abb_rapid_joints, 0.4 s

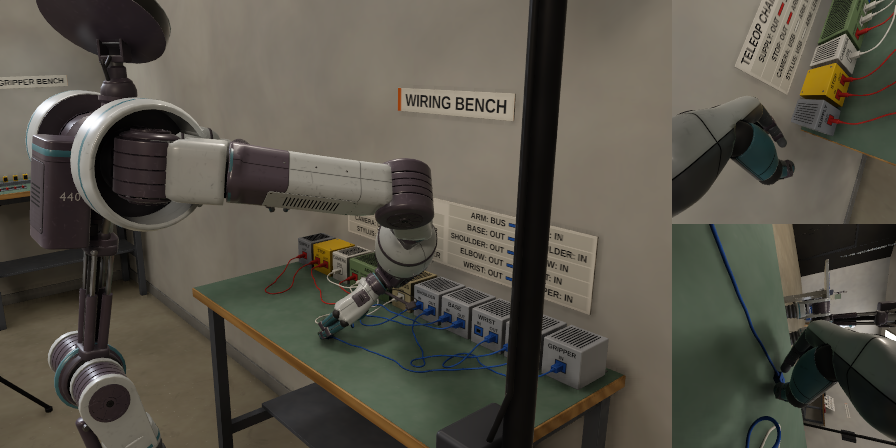R joints 91 28 -124 80 -34 77 -5, 514 -50 22, -22 67 -71, -96 -30 2, 10, tips 22 37 153, 23 80 155, 8 54 92. L joints 83 71 -85 84 80 -37 -26, 758 581 203, 21 32 -92, -83 56 0, 14, tips 21 -34 153, 23 -83 155, 9 -54 93. Torso joints 559. Base. Camera -370 -1276 739, 58 77 -27, 80 -60 -2
T_ROB_R: MoveAbsJ [90.9,28.0,-124.1,80.1,-34.0,76.5,-5.2], vmax, fine, tool0;
T_ROB_R: g_MoveTo 9.6;
T_ROB_R: Set_thumb [21.5,37.0,152.8];
T_ROB_R: Set_index [23.2,79.7,154.5];
T_ROB_R: Set_middle [8.0,54.4,92.2];
T_ROB_L: MoveAbsJ [83.1,71.1,-85.0,83.6,79.9,-37.3,-25.7], vmax, fine, tool0;
T_ROB_L: g_MoveTo 13.9;
T_ROB_L: Set_thumb [21.1,-34.1,153.1];
T_ROB_L: Set_index [22.9,-82.5,154.5];
T_ROB_L: Set_middle [8.8,-54.3,92.9];
Set_torso [558.5];
Set_base [0.0,0.0,0.0];

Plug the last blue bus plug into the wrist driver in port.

T_ROB_R: MoveAbsJ [90.4,27.8,-124.1,79.5,-34.2,76.4,-5.5], vmax, fine, tool0;
T_ROB_R: g_MoveTo 10.7;
T_ROB_R: Set_thumb [21.4,35.3,153.1];
T_ROB_R: Set_index [23.3,80.7,155.4];
T_ROB_R: Set_middle [8.9,54.4,92.6];
T_ROB_L: MoveAbsJ [83.1,71.0,-85.0,83.5,80.0,-37.3,-25.7], vmax, fine, tool0;
T_ROB_L: g_MoveTo 14.1;
T_ROB_L: Set_thumb [21.2,-33.6,153.2];
T_ROB_L: Set_middle [8.8,-54.4,93.1];
